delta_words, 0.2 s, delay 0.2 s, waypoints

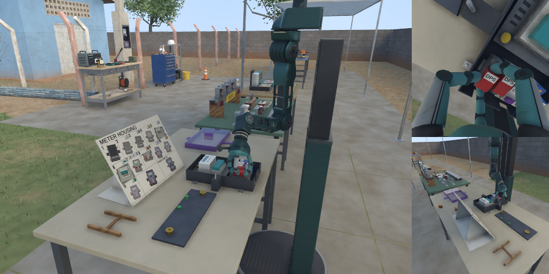R 141 580 1121, -4 99 -10, 34 11 93, 30, tips 0 -7 142, 27 15 151, -28 16 151. Base. Camera 646, 0 34 94, 100 0 0

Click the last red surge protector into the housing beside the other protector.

R down 14 tipaway 0 close 15t500496503i470483484m531483484 B500500500
